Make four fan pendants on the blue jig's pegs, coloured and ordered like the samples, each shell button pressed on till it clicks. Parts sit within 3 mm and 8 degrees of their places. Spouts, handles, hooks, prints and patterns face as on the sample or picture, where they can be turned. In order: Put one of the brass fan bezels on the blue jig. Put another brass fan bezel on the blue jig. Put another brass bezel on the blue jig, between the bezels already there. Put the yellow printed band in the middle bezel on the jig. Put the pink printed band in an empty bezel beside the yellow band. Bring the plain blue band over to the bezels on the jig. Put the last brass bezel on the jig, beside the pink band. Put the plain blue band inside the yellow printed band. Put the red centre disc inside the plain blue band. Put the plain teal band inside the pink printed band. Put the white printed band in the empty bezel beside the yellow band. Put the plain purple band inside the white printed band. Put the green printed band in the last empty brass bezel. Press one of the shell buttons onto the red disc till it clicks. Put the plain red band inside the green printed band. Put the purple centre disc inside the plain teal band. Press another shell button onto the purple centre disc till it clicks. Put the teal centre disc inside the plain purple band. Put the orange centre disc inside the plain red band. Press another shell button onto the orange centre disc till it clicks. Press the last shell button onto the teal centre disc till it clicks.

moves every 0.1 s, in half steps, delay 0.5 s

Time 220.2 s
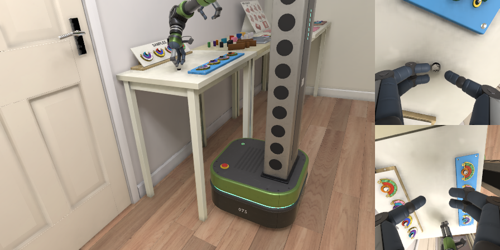C526 R528519630500600500579500438040t500471629i512528630m488528631e626466597 L482564558500600500468500405022t500520628i512480630m488480630e535471514

hold
hold
L500504500
L500510500
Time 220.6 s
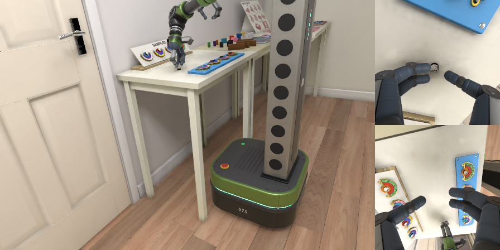C526 R528519630500600500579500438040t500471629i512528630m488528631e626466597 L482565558500600500468500405025t500521629i512479631m488479631e535471513

L500516500
L500516500
L501514498500502500500
L501510498
L501506498
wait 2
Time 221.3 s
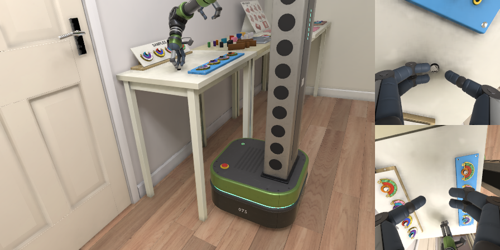C526 R528519630500600500579500438040t500471629i512528630m488528631e626466597 L482566558500600500468500405025t500522629i512479631m488479631e535471514

Lt500496500i500504500m500504500
Lt500495500i500505500m500505500
Li500505500m500505500
Lt500495500i500505500m500505500
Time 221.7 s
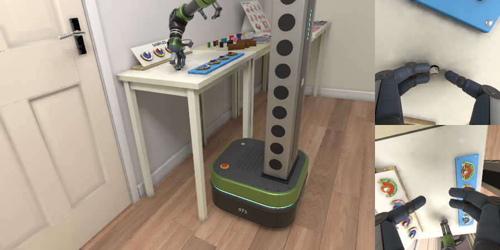C526 R528519630500600500579500438040t500471629i512528630m488528631e626466597 L482568558500600500467500405025t500522629i512479631m488479631e534471515

Lt500495500i500505500m500505500
Lt500495500i500505500m500505500
Lt500495500i500505500m500505500
Lt500499500i500501500m500501500
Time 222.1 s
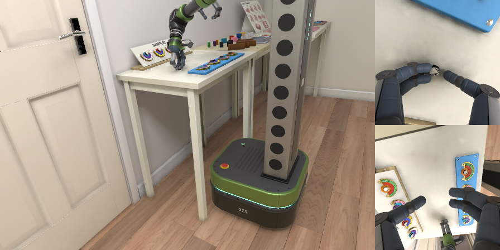C526 R528519630500600500579500438040t500471629i512528630m488528631e626466597 L482568558500600500467500405018t500518629i512483631m488483631e534471515

Lt500497498i500503498m500502498
Lm500503497
Lt500495497i500505498m500505498
Lt500495498
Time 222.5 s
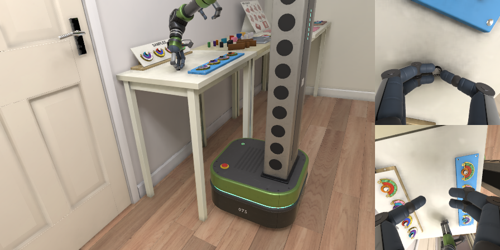C526 R528519630500600500579500438040t500471629i512528630m488528631e626466597 L482568558500600500467500405008t500513630i512488631m488488631e534471515

Lt500494497i500505498m500505498
hold
Li500506497m500506497
Lt500493496i500506496
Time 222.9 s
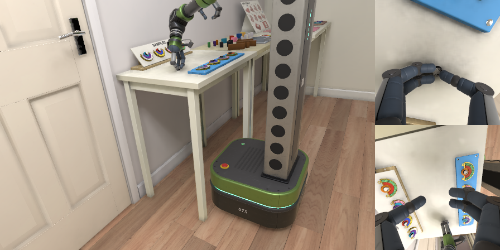C526 R528519630500600500579500438040t500471629i512528630m488528631e626466597 L482568558500600500467500405006t500512629i512488631m488488630e534471515

hold
L501498498t500492495i500507496m500507496
L501490498
L501476498502498501500
L504462498502496501500t500490494i500508495m500508495
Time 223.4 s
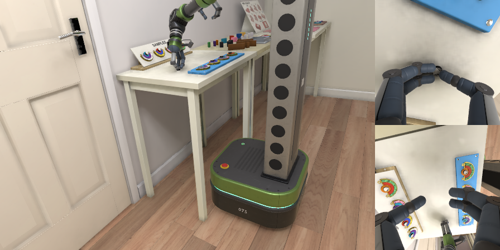C526 R528519630500600500579500438040t500471629i512528630m488528631e626466597 L482568558500600500467500405006t500512629i512488631m488488631e534471515

L508452496502488501500
L520450490502472501500
L534452485503448502500
L553462477503418502500
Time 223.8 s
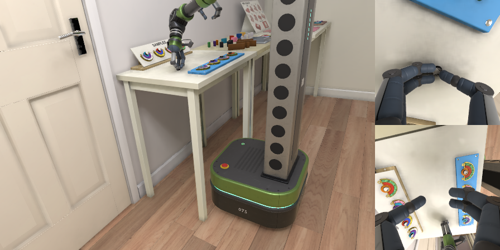C526 R528519630500600500579500438040t500471629i512528630m488528631e626466597 L482567558500600500467500405006t500512629i512488631m488488631e534471515

L567474471506392502500
L579488462506372499500
L586496460507362498500
L587504458504358495500
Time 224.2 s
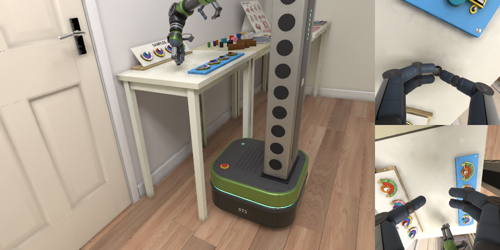C526 R528519630500600500579500438040t500471629i512528630m488528631e626466597 L483560557499600501476501403006t500512629i512488631m488488631e537471512

L584510459503362492500
L575516464500380493500
L562518472499402492500
L542518482498434493500
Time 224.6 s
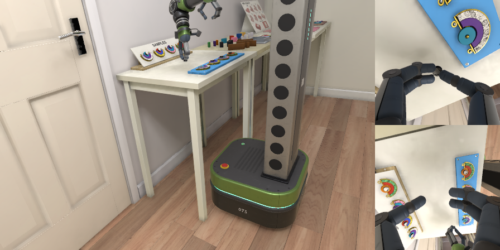C526 R528519630500600500579500438040t500471629i512528630m488528631e626466597 L493557553496600503532504405006t500512629i512488631m488488631e541471507

L524514488496458495500
L512510494
hold
L503502500498498499500
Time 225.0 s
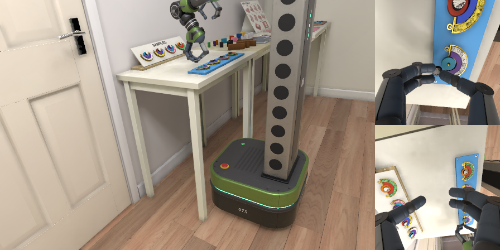C526 R528519630500600500579500438040t500471629i512528630m488528631e626466597 L506558547497600503586504449006t500512629i512488631m488488631e549469500

hold
hold
hold
L500502500
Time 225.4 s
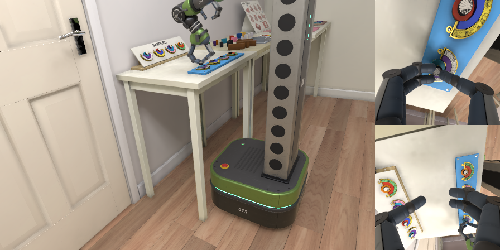C526 R528519630500600500579500438040t500471629i512528630m488528631e626466597 L510560545499600500596501471006t500512629i512488631m488488631e552469498

L502506501
L502508501501500498500
L502510501
L502508501
hold
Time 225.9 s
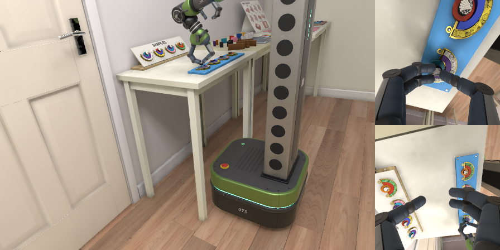C526 R528519630500600500579500438040t500471629i512528630m488528631e626466597 L510561545500600500596500471006t500512629i512488631m488488631e552469498

L501504498
hold
hold
hold
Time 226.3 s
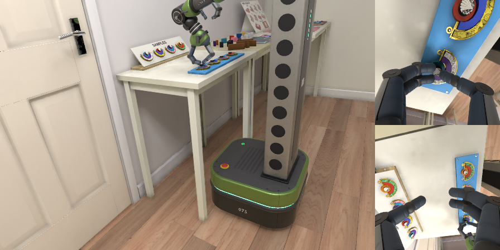C526 R528519630500600500579500438040t500471629i512528630m488528631e626466597 L510562546500600500596500471006t500512629i512488631m488488631e551469499

L503506500500502500500
L503512500
L500518500
L501524498
L500526500
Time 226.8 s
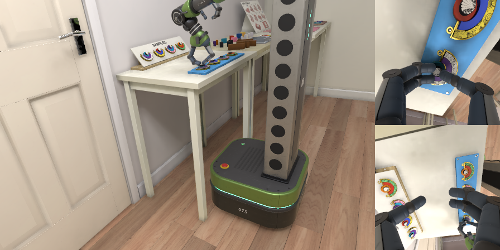C526 R528519630500600500579500438040t500471629i512528630m488528631e626466597 L510563546500600500596500471006t500512629i512488631m488488631e551469499

L500528500
hold
hold
L500516500
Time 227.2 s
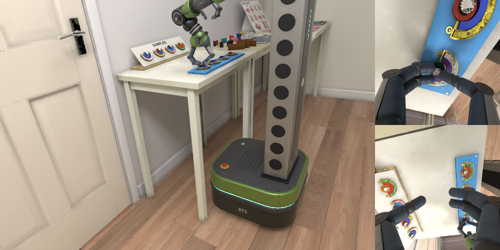C526 R529519630500600500579500438040t500471629i512528630m488528631e626466597 L510563546501600500595500470006t500512628i512488630m488488630e551469499

L500506500
R497498500 L500500500
L500494500
L500492500
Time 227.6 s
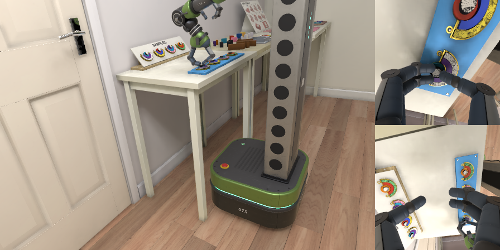C526 R529519629500600500579500438040t500471629i512528630m488528631e626466597 L510564545501600500595500470007t500511626i512488629m488487629e550469500

L500492500
hold
hold
hold
hold
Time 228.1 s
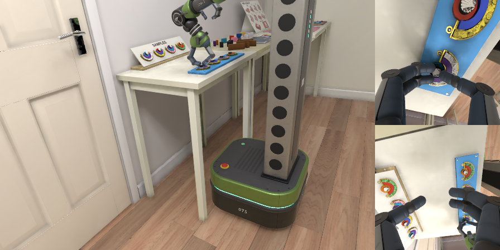C526 R528519630500600500579500438040t500471629i512528630m488528631e626466597 L510563545501600500595499470006t500511627i512488630m488488630e551469499

L500502500
L500506500
hold
L502506501t500492496i500506497m500507497
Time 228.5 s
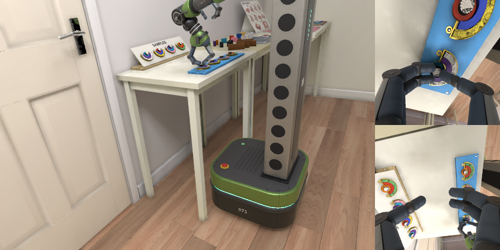C526 R528518630500600500579500438040t500471629i512528630m488528631e625466597 L510562545501600500595500470006t500511628i512488631m488488630e551469499

Lt500498499i500502499m500503499
Lt500501501i500499500m500499500
Lt500503500i500498499m500498499
Lt500504500i500496499m500496499
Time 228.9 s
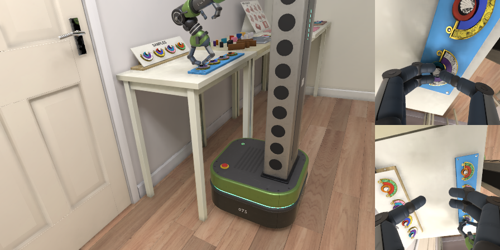C526 R528518630500600500579500438040t500471629i512528630m488528631e625466597 L510563545501600500595500470006t500511628i512488631m488488631e551469499

Lt500506501i500495500m500495500
Lt500511501i500492500m500492500
Lt500508501
Lm500496500
hold
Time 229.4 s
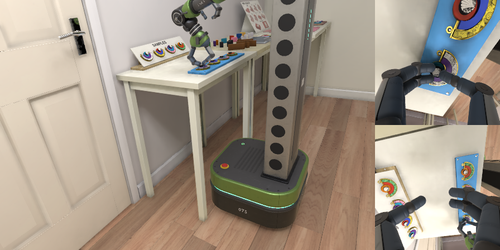C526 R528518630500600500579500438040t500471629i512528630m488528631e625466597 L510563545501600500595499470007t500511628i512487631m488487631e551469499

hold
hold
L500494500t500507500i500494500m500493500
L498486499502500501500
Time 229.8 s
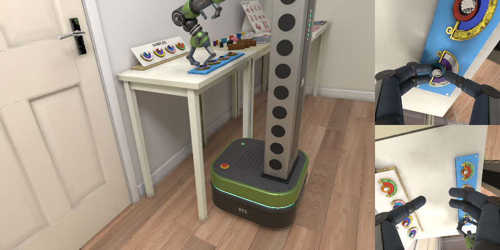C526 R528518630500600500579500438040t500471629i512528630m488528631e626466597 L510563546501600500595500470024t500521629i512480631m488480630e551469499

L496468502504500505500i500495500m500495500
L492452504507500508500
L488432506512500511500
L486420509514500511500
L486420509514500511500
L487428507513500510500
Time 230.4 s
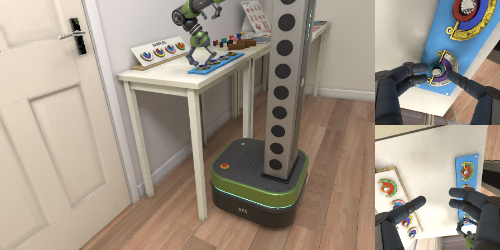C526 R528518630500600500579500438040t500471629i512528630m488528631e626466597 L510563546500600500595500470036t500527629i512475631m488474630e551469499

L491448506508500509500
L493468502
L496484502503500502500
hold
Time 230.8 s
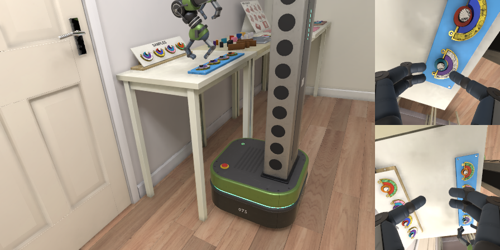C526 R528518630500600500579500438040t500471629i512528630m488528631e625466597 L508554547496600505595506470040t500529629i512472631m488472630e555468496

hold
hold
hold
hold
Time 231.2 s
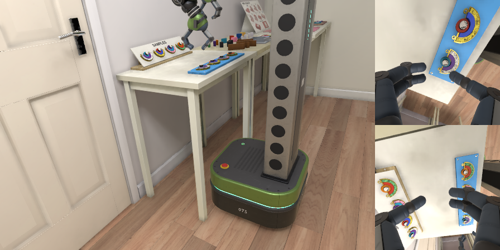C526 R528518630500600500579500438040t500471629i512528630m488528631e625466597 L507544548491599511595512471040t500529629i512472631m488472630e559466493

hold
hold
hold
hold
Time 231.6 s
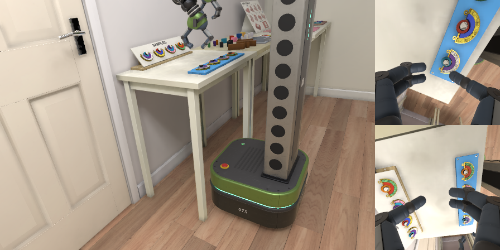C526 R528518630500600500579500438040t500471629i512528630m488528631e625466597 L506544548491599512595512471040t500529629i512472631m488472630e559466493

hold
hold
hold
hold
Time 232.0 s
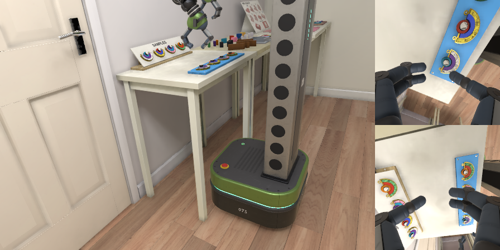C526 R528518630500600500579500438040t500471629i512528630m488528631e626466597 L506544548491599512595512471040t500529629i512472631m488472630e559466493

hold
hold
hold
hold
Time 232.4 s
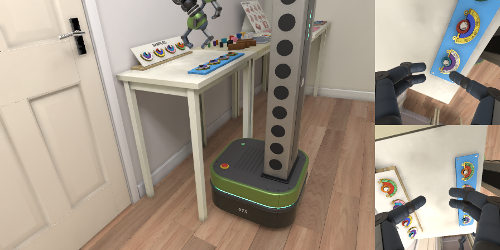C526 R528518630500600500579500438040t500471629i512528630m488528631e626466597 L506544548491599512595512471040t500529629i512472631m488472630e559466493

done
